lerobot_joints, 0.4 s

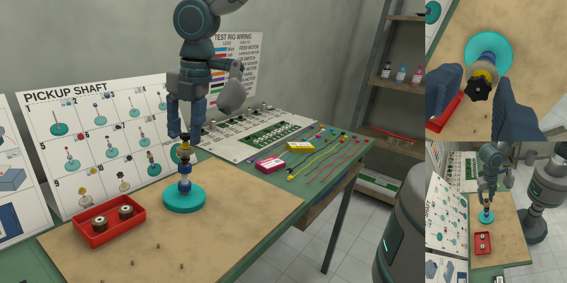R joints -13 36 94 0 49 -81, 603 132 985, 1 0 -100, -100 -7 -1, 38. Torso joints 221. Base. Camera 283 630 1248, 43 -80 -41, -87 -50 6
{"j1.pos": -13.0, "j2.pos": 36.5, "j3.pos": 94.3, "j4.pos": 0.0, "j5.pos": 48.7, "j6.pos": -81.2, "grip.pos": 42, "t1.pos": 221.3, "forward.pos": 0.0, "left.pos": 0.0, "turn_left.pos": 0.0}

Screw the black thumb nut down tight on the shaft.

{"j1.pos": -11.7, "j2.pos": 37.3, "j3.pos": 92.8, "j4.pos": -0.1, "j5.pos": 49.7, "j6.pos": -129.3, "grip.pos": 42, "t1.pos": 221.3, "forward.pos": 0.1, "left.pos": 0.1, "turn_left.pos": 0.0}
